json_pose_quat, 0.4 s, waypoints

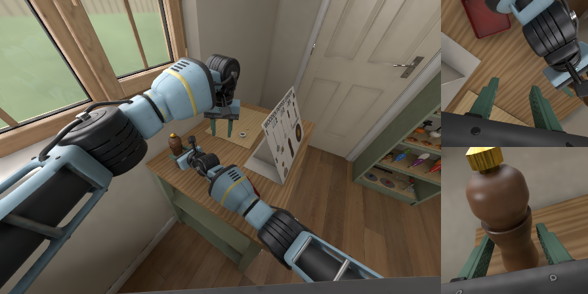R 662 171 83, 66 68 -33, 72 -70 0, 62. L 603 -25 235, 0 1 -100, 16 99 1, 45. Base. Camera 182 -4 566, 72 -3 -69, -4 -100 0
{"right": {"position": [0.662, 0.171, 0.083], "rotation": [0.226, -0.752, -0.318, -0.531], "gripper": 0.062}, "left": {"position": [0.603, -0.025, 0.235], "rotation": [0.002, -0.081, -0.997, -0.004], "gripper": 0.045}, "base": [0.000, 0.000, 0.000]}

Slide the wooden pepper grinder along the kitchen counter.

{"right": {"position": [0.666, 0.174, 0.080], "rotation": [0.225, -0.753, -0.318, -0.531]}}
